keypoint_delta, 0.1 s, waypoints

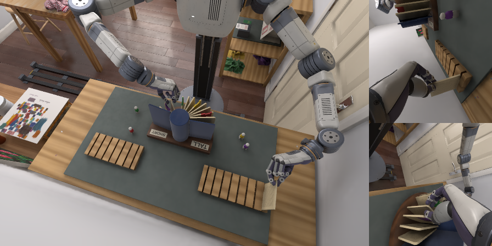R -70 675 455, 18 92 -34, 94 -5 34, 14, tips 15 32 125, 24 61 125, 6 61 125, -10 41 63, -22 40 57. L 323 679 103, -31 50 -81, 94 2 -35, 0, tips 15 -40 125, 24 -54 126, 6 -55 125, -10 -40 62, -21 -39 56. Base. Camera 1678, -1 89 45, 100 1 0

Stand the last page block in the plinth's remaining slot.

R493473510496500498505499501t499498500i500501500m500501500r500500501l501500502 L500476501500500500500500500t502480492i497511496m500507496r500500497l500500498 B500500500
